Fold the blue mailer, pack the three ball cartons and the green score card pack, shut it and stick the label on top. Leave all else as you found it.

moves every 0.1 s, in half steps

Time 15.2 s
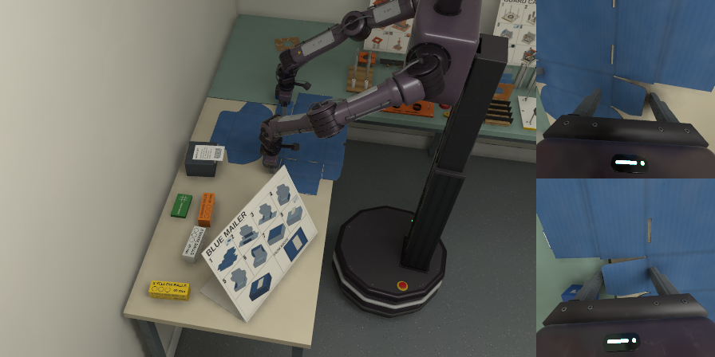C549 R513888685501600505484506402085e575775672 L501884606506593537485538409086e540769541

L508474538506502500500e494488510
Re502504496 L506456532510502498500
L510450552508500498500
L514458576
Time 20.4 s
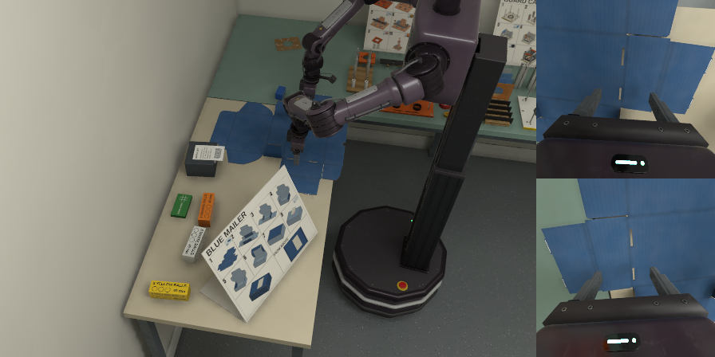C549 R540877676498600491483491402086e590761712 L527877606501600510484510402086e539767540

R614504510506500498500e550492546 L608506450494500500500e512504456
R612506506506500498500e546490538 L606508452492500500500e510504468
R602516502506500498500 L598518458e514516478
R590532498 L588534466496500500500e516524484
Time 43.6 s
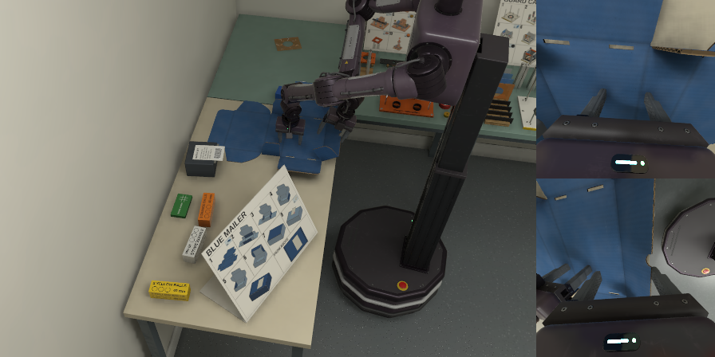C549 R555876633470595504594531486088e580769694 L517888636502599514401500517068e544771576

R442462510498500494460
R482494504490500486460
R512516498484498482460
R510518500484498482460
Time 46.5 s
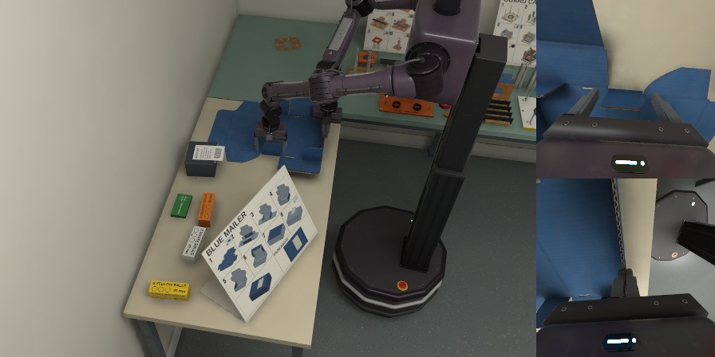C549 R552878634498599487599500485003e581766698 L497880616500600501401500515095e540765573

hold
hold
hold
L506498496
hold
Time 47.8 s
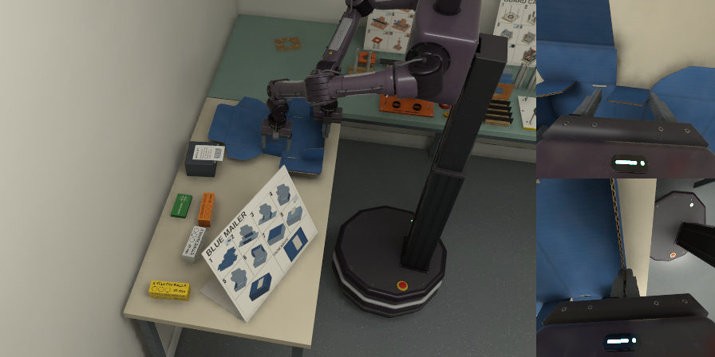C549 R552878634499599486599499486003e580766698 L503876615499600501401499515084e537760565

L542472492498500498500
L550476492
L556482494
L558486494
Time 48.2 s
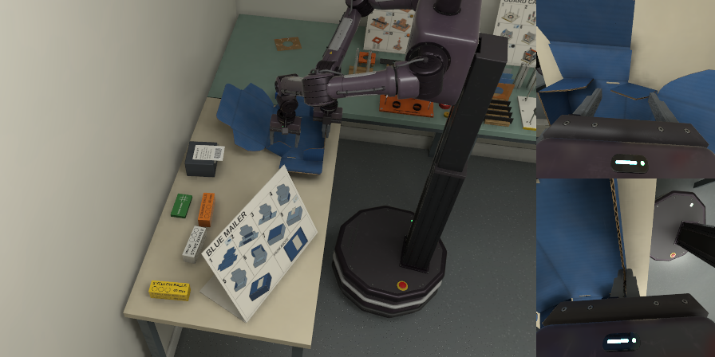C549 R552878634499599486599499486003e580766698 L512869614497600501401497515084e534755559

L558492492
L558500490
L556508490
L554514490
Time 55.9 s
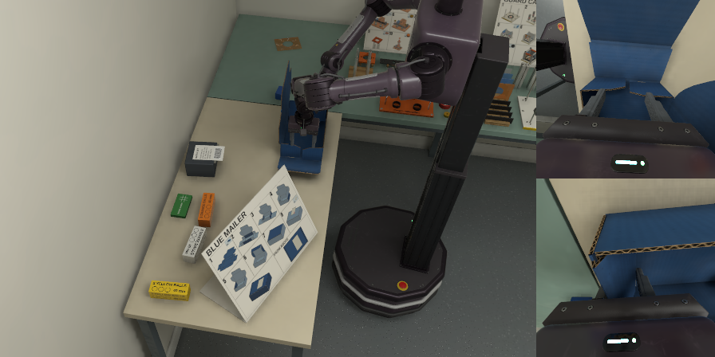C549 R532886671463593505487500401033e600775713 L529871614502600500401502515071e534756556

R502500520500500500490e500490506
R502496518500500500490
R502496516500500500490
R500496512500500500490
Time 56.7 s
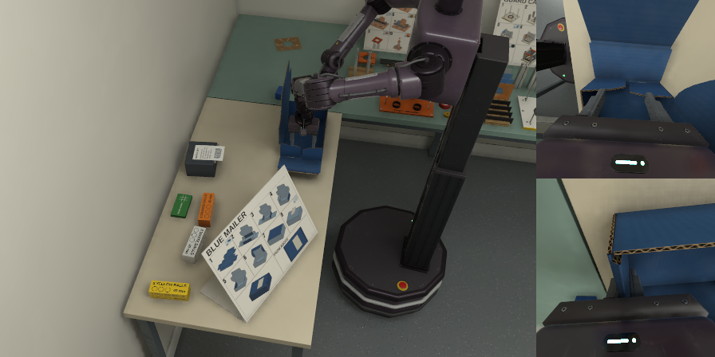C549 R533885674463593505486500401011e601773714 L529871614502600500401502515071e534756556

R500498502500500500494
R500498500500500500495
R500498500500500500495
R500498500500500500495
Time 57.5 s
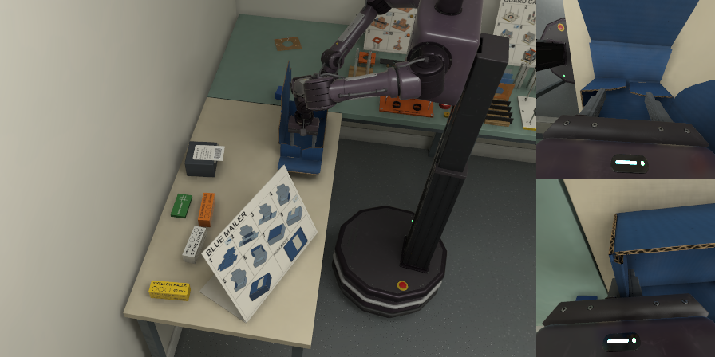C549 R533885674463593506486501401008e601774714 L529871614502600500401502515071e534756556

hold
L502494484500498500511
L504468474500492502460
L504454464504466500460
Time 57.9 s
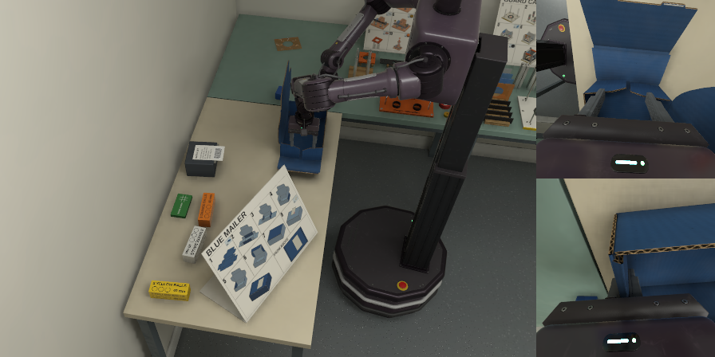C549 R533886675463593506486501401008e601773715 L528869612501600500401501514073e534754552

L504456452508440498460
L500470440510428496460e512492408
L498480436512424494460e520496408
L498490438510424492460e524500418
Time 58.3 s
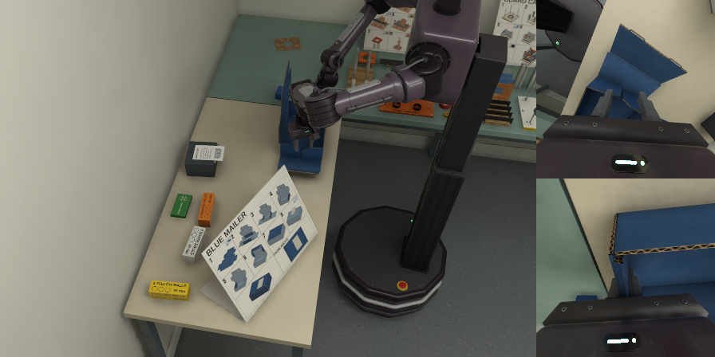C549 R533885674463593506486501401008e601773715 L528861600501600508408504462039e537752531

L504498438506424492461
L514500438502424492500
L524502434502422490500
L526502432502422490500
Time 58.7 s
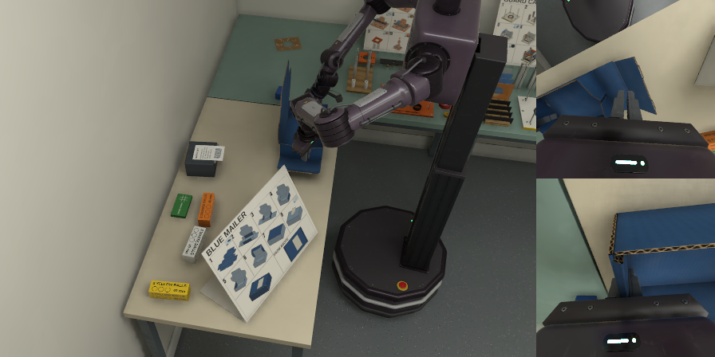C549 R532885674463593506486501401008e601773715 L530860587502599512439510421005e544753514

R502498498 L522508432502428490500
L512532434504448492500e536506456
L502560438506468494500e526512474
L498586462504484498500e508530502
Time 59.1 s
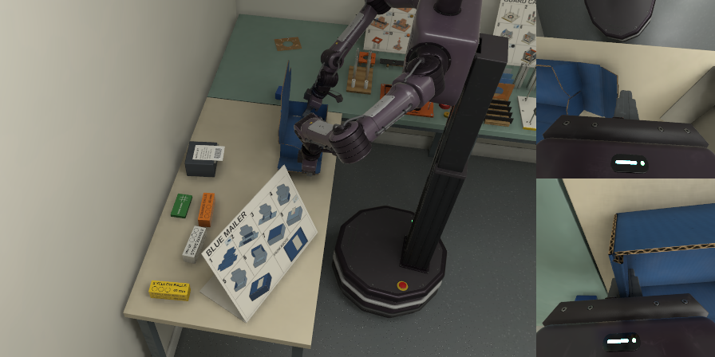C549 R533885674463593506486501401008e601773715 L533868571502599516485516402000e553755503

L500598490504496500500e490544530
L502580510
L504550514
L506522510
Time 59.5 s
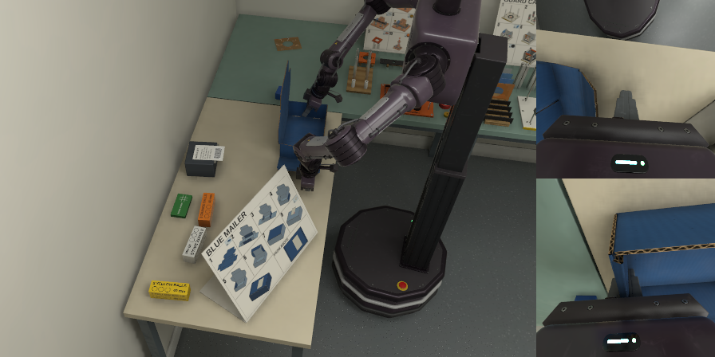C549 R532885674463593506486501401008e601773715 L533885571503598518487518402000e551763509

L504504504
hold
hold
hold
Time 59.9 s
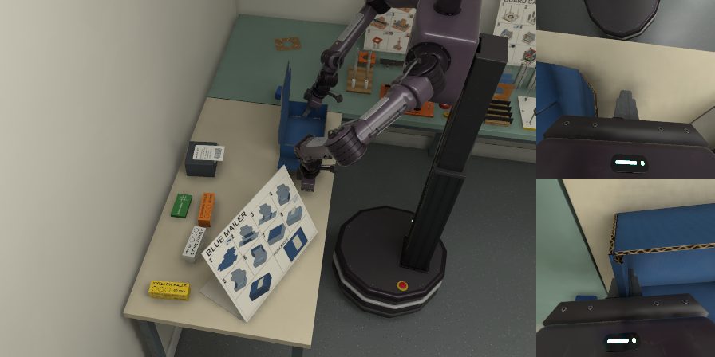C549 R533885674463593506486501401008e601773715 L533886571502598518487518402000e551764510

hold
L500500502
L500500502
hold
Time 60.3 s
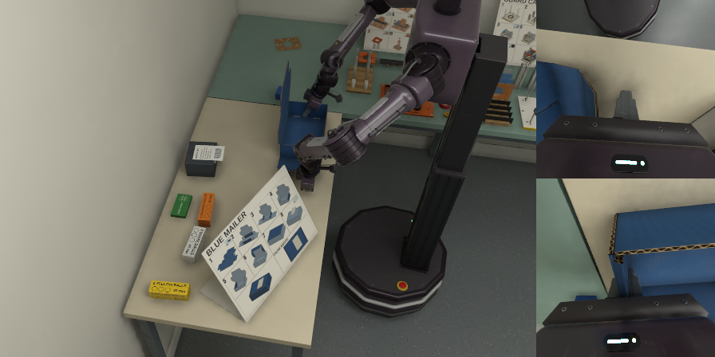C549 R532885674463593506486501401008e601773715 L533886571502598518487518402000e551764510

hold
L492482526502502500500
L484466552504504500500
L484454560508504498500
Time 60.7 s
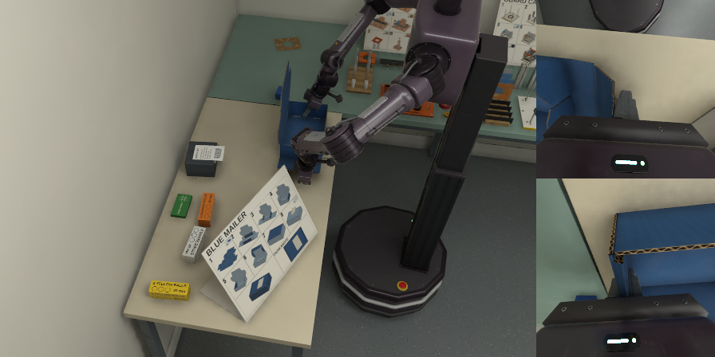C549 R532885674463593506486501401008e601773715 L530882577502598519485520403000e549763512

L488446556510500498500
L484442554512500498500
L480442554514500498500e486482510
R504498498500498500500 L478448556516500498500e484482514
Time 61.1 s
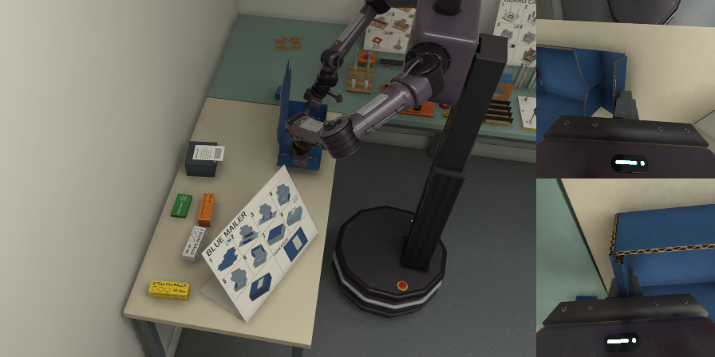C549 R532885674463593505486500401008e601773715 L526870589504596528485528405000e547760513

L478454560516500498500e486492518
L486460562514500498500
L494468562508500500500
L496478560506500510500
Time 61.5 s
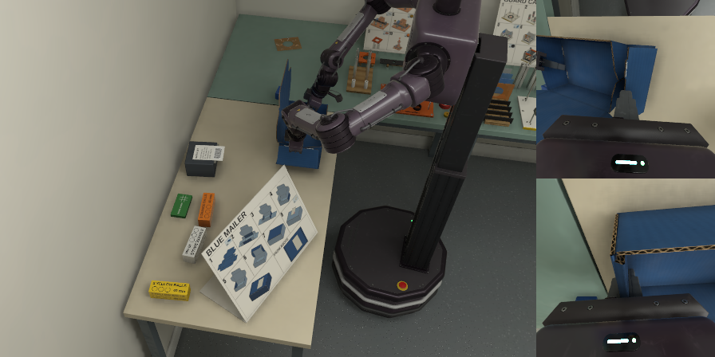C549 R533885674463593505486500401009e601773715 L523861604504593537485537408000e545759517

R502498498 L496486554504500518540
L502494532502500512540
L502496510502500504540
L502498498500500502540
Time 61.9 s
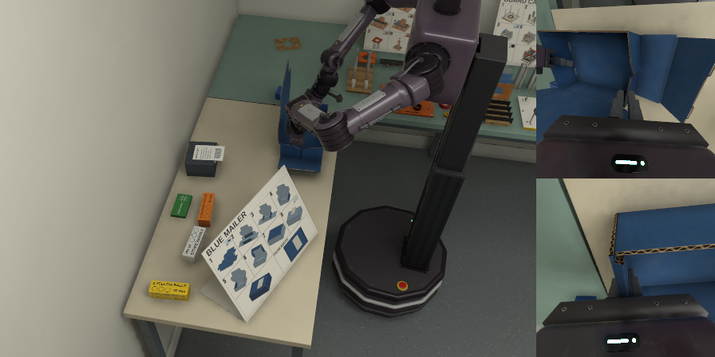C549 R533885674463593505487500401008e601773715 L522860610498592539483538409015e544760520

L502500496500500500540
L502500498500500500540
L502498500500500500528
hold
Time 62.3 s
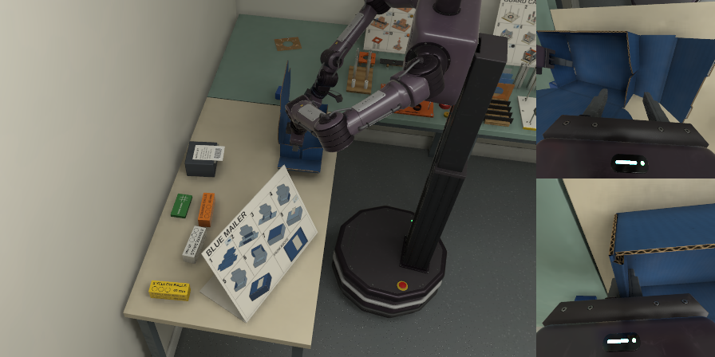C549 R533885674463593505487500401008e601773715 L522860609498592538483538409064e544760519

R502498500
hold
L502502502500500502500
L506512520496498508500
L508524538490498512500e482516552
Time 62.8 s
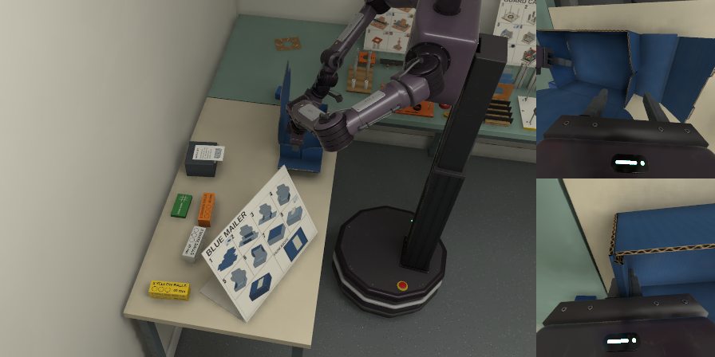C549 R532885674463593505487500401008e601773715 L523861611495593537482536408064e543761521

L508534540486498518500e482522564
L506540534484496520500e488526562
L506548520480494522500e492530568
L506550510476494522496e496532574
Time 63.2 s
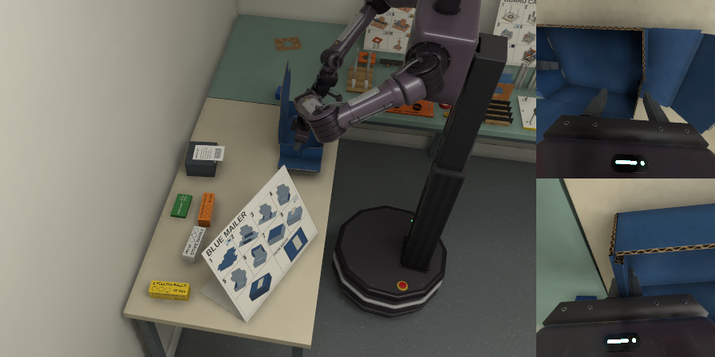C549 R532885674463593505487500401008e601773715 L523871619481595525481521404064e540767535

L504550502476494520500e502534570
L502548496480494518484e506532560
L500544492486494518500
L500538490490494516476
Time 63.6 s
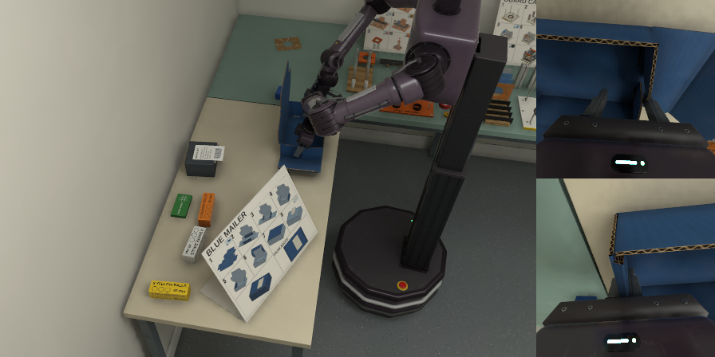C549 R533885674463593505487500401008e601773715 L524882619467594509483504401064e541774548

L502526488494496510500
L500514486498500504462
L500506484
L500500484500500500460
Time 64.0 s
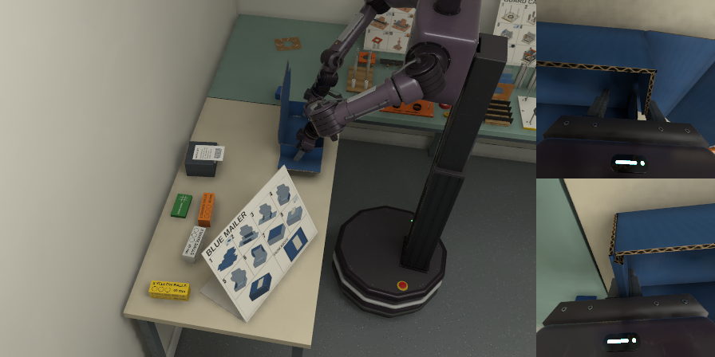C549 R533885674463593505487500401008e601773715 L523886616463593506484500401050e542776549

L500494488500500500460
L500492494500500500464
hold
hold
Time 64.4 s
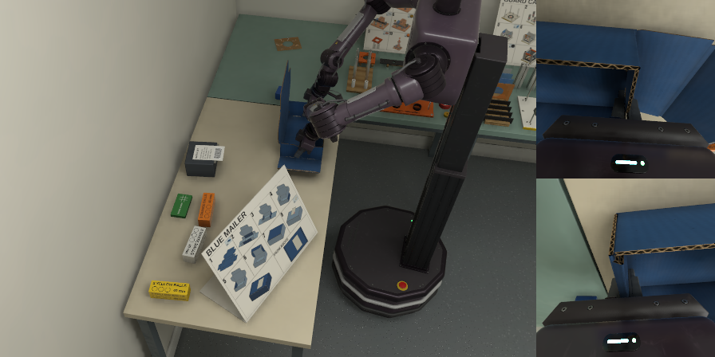C549 R533885675463593505486500401008e601773715 L523885614463593506485500401003e542775547

hold
R502498496500500500510 L504500504
R502498496500500500504 L504502506
L504504508
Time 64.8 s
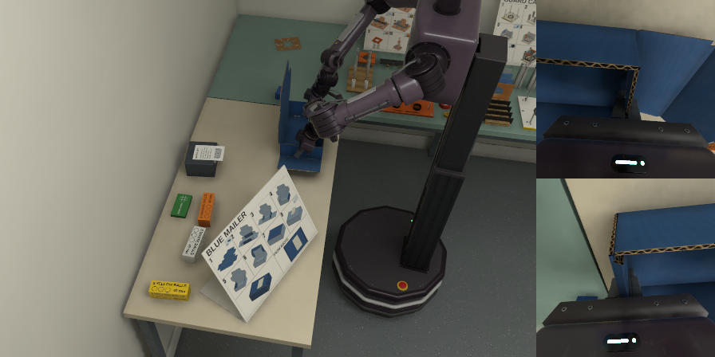C549 R533885675463593506486501401008e601773715 L523886615463593506485500401003e542776548

L504506510
R500498494 L506508508
L506510502
hold
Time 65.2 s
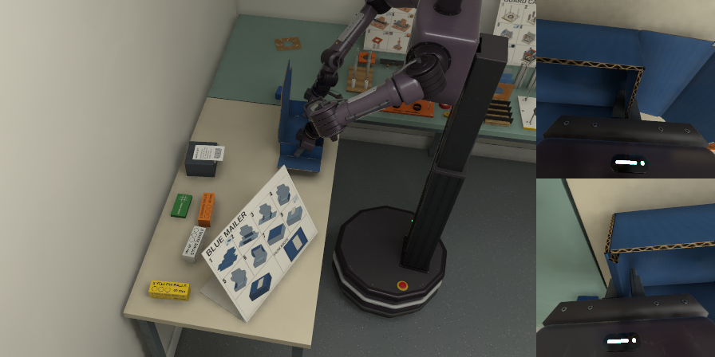C549 R533885675463593506486501401014e601773715 L523886616462592506486500401003e543776549

R500498492498498500493
R500496492498498500493
R498496488500498500495 L506510502500502498527
R498498488500498500495
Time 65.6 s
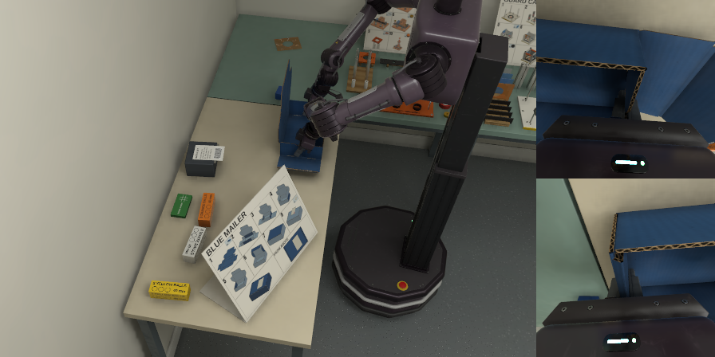C549 R533885676463593506486501401009e601773715 L523886616462592505486500401003e543776549

R498498488498498500495
hold
L500504498
hold
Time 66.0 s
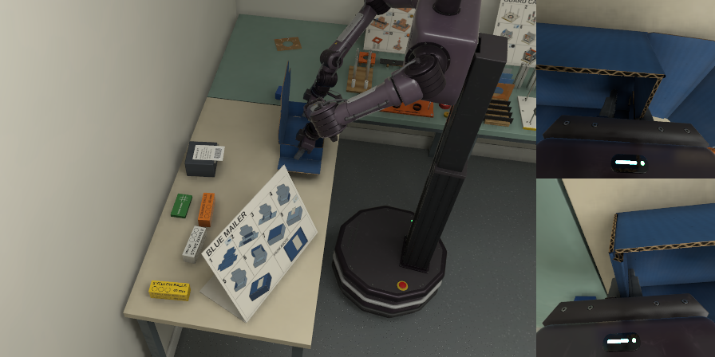C549 R532886674463593505487500401008e601774714 L523887617463593506485500401029e543777550

L504494494500500498500
L510474494500500494500e492484496
L514446496498500488500e486474490
L516416492496498478500e484466480
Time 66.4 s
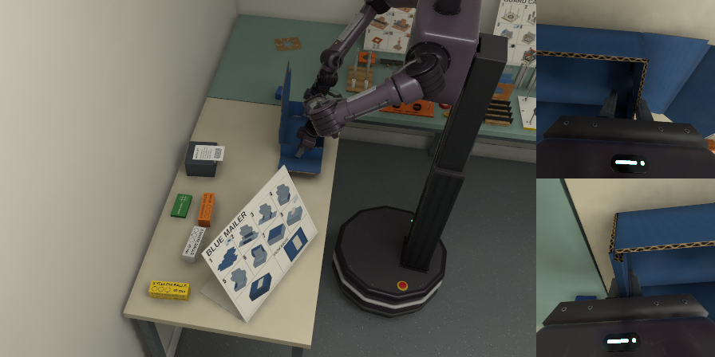C549 R533885674463593505487500401008e601773715 L525881616467594505485500401030e541774548

L516396484496498472470e482456472
L514404464500500472500e486454454
L516426442502500474500
L516450410504500476500
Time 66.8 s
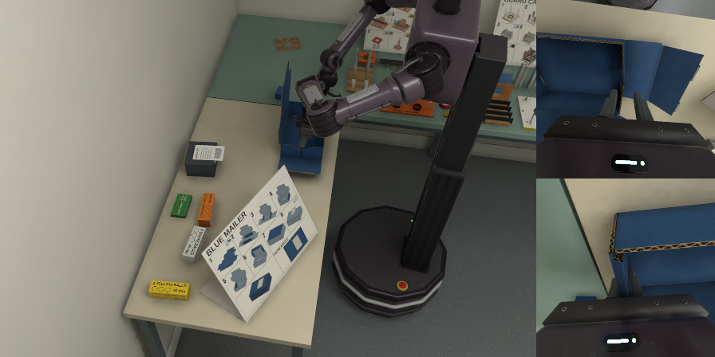C549 R532886674463593505487500401008e601773715 L528862609487599505486503401028e539764536

L518472384508502478500
L519496376510502484500
L520516382512500488500e556476392
L512542400512500490500
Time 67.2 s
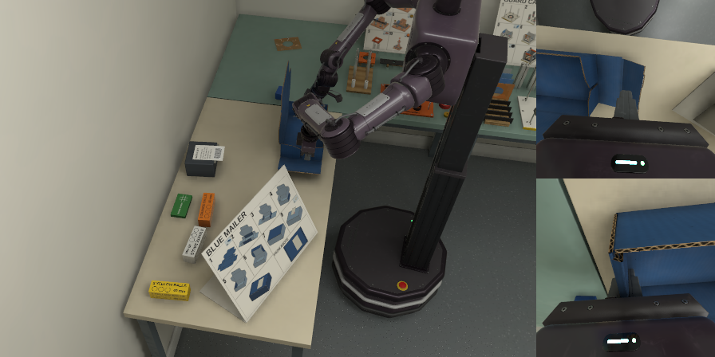C549 R532885674463593505487500401008e601773715 L532860583500599512486512402000e549758510

L500566424510500494500
L498586458506500498500
L500592488
L502574508
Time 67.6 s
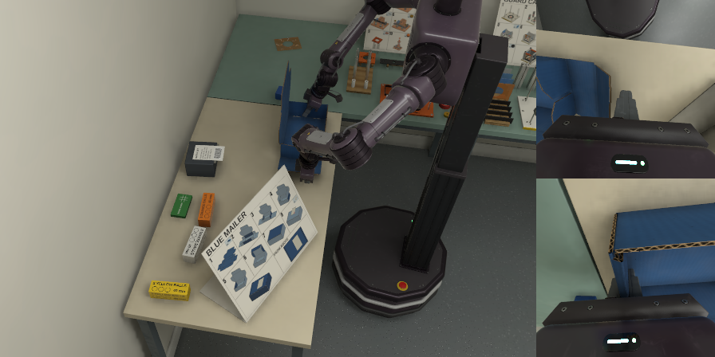C549 R532885674463593505487501401008e601773714 L532875572503598517486517403000e554763506

L504546514e488526530
L506520510e490510518
hold
hold
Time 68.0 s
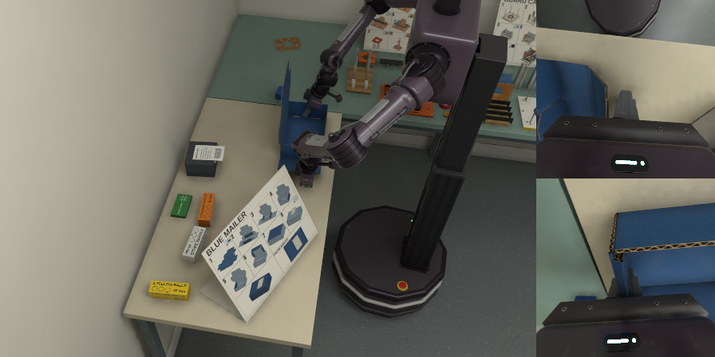C549 R532885674463593505487500401008e601773715 L532884574502598517486517403000e552766510

hold
R502498500
hold
hold
R504496500
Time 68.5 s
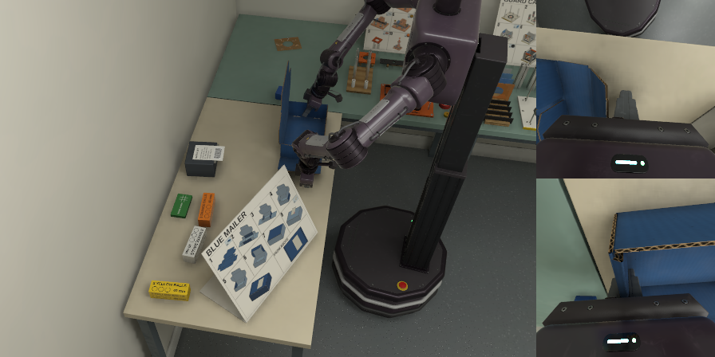C549 R532885674463593505487500401008e601773715 L532884574502599517486517402000e552766510

hold
hold
hold
L496496528506500498500
L490492556514500498500
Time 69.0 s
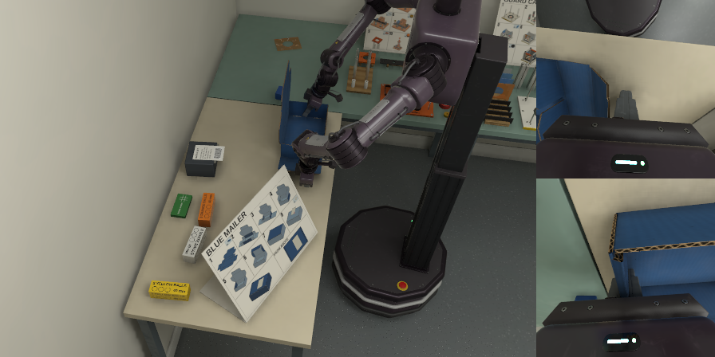C549 R533885674463593505487501401008e601773715 L531884577503598519486519403000e552767511

L480484562520500498500
L470474556522500496500
L470468546520500496500
L474464538516500498500
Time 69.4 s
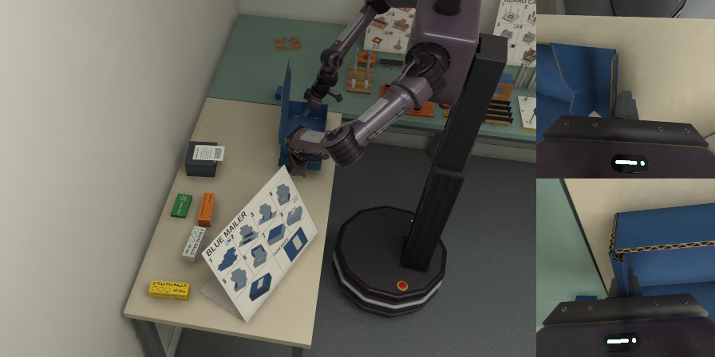C549 R533885674463593505487500401008e601773715 L525879589505594534487534407000e551768513

L484462536
L496462536e486488514
R502498498 L502464540e484490518
L506470540e488496518
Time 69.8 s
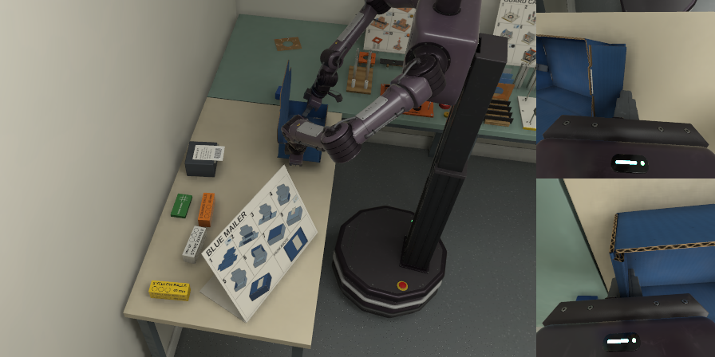C549 R533885675463593506485501401008e601773715 L523871597506593537487537408000e548766515

L506482526e492500512
Le496500506
hold
hold
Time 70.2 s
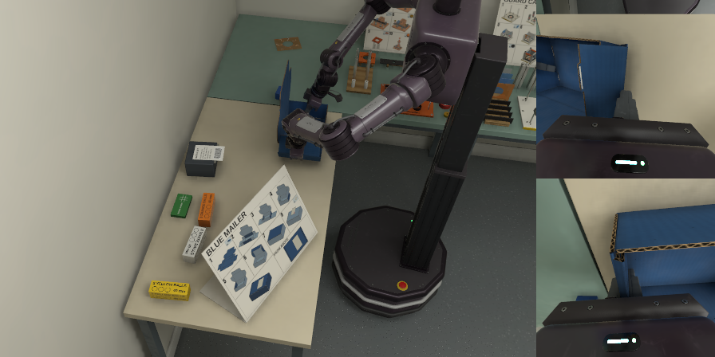C549 R532885674463593506486501401008e601773715 L524869600506593537487537408000e547765516

L504490518
L506480536502498502500
L500474546504500510500
L496474544502500518540
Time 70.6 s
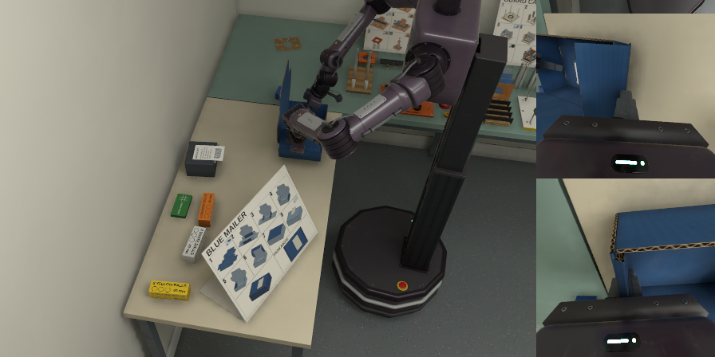C549 R532885674464593505486500401008e601773715 L524867605504593538487538408000e546766518

L498482526502500514540
L502492508502500504540
L502498500500500500540
L502500500500500500540
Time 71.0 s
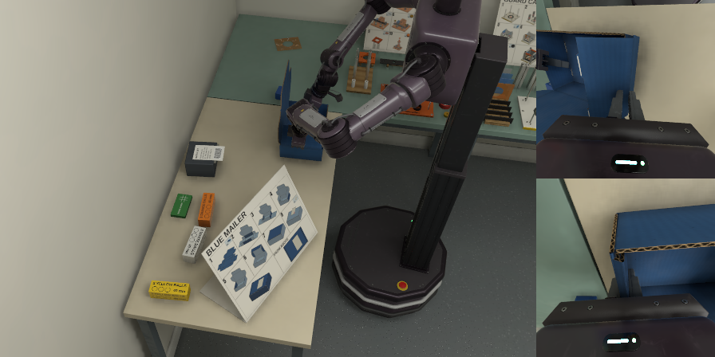C549 R533885674463593505487500401008e601773715 L523864610497592538484537409017e546766519

L502500500500500500540
L502500500500500500532
L502498500
hold
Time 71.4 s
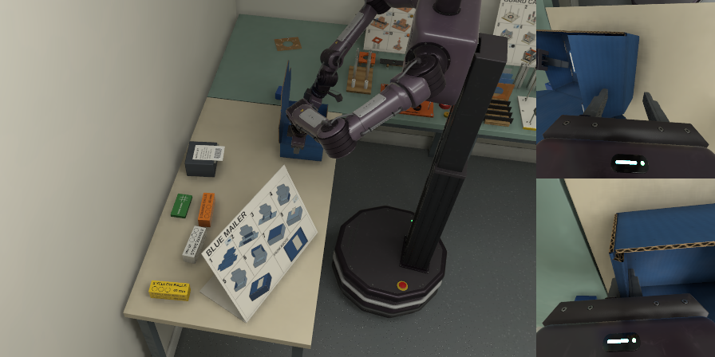C549 R533885674463593505487500401008e601773715 L523864610497592538484537409064e546766519

hold
L502500502500500502500
L506506520496498508500
L508516538490498512500e484512546
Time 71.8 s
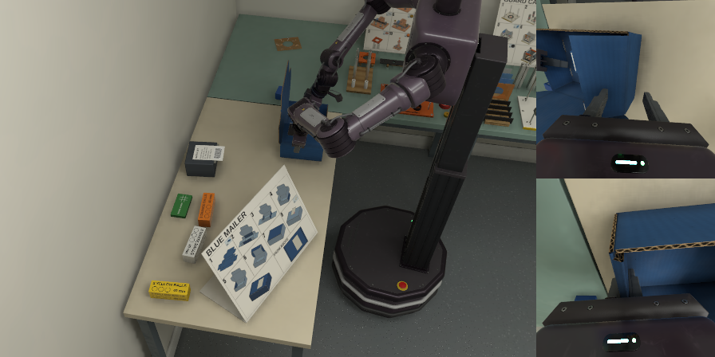C549 R533885674463593505487500401008e601773715 L523865611495593537483536408063e546767521

L508524538486498516500e482516556
L506530532484498520500e488522558
L508536522480496522500e492526562
L506542510476492522496e494528570
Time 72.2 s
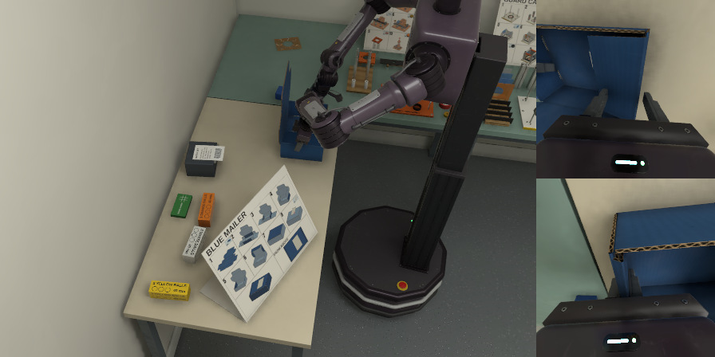C549 R533885674463593506487501401008e601773715 L525872619479595523482519404064e543771533

L502548500476492520500
L500550494478494518484
L502546490482494516500
L502540490488494516487
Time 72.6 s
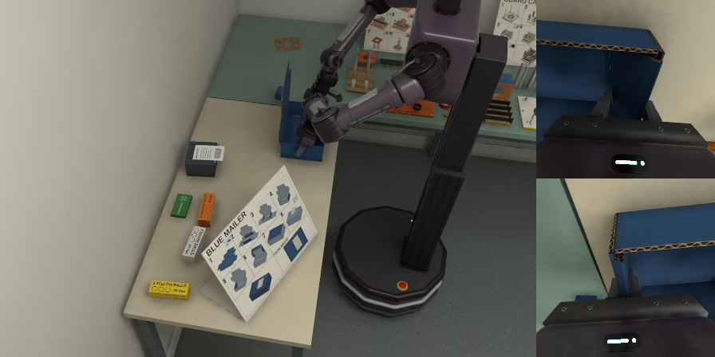C549 R533885674463593506487501401008e601773715 L524883618465594507486502401043e544778545

L500528488
L500518488498500502490
L498508484500500500485
L500502484500500500490
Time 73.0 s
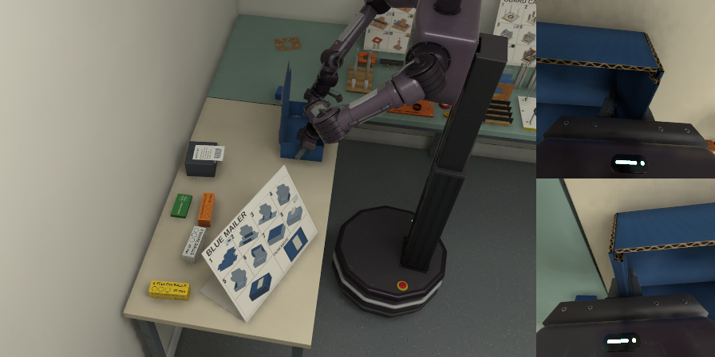C549 R533885674463593506487501401008e601773715 L524886616463593505486500401032e545780546

R502498500498500500500 L500498484500500500490
L500496488500502500490
L498496490500502502490
L500496492500500502490
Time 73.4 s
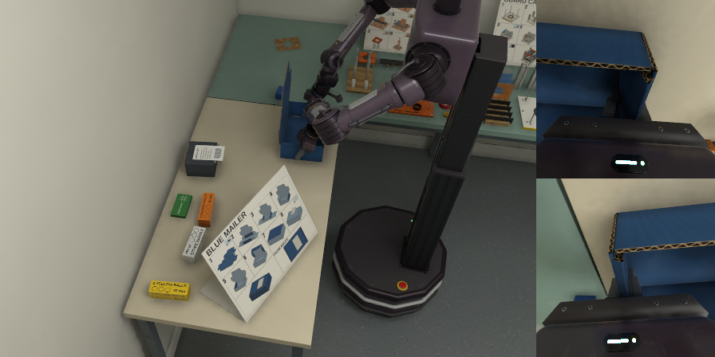C549 R532885674463593505487500401008e601773715 L524885615463593505486500401024e545779545

L500496494500500500490e496494502
L500498496500502500490e496494504
L500498498500502502490e498496502
L502500498500500500491e498498502
